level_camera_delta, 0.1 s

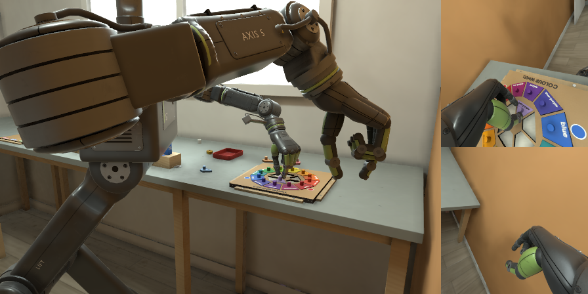R 197 151 474, 1 100 0, 100 -1 -1, 13, tips 15 27 124, 15 67 125, 7 44 74, -10 40 66, -22 39 60. L 197 332 1017, -2 100 -2, -46 0 89, 8, tips 15 -30 124, 16 -60 126, 7 -45 63, -10 -43 56, -22 -41 51. Base. Camera 372, 0 23 97, 100 0 0

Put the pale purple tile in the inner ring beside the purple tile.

R500500500500500500499t500500500i500500500m500500500r500500500l500500500 L502460503500497500501t500499500i499495499m500501505r500501505l501502505
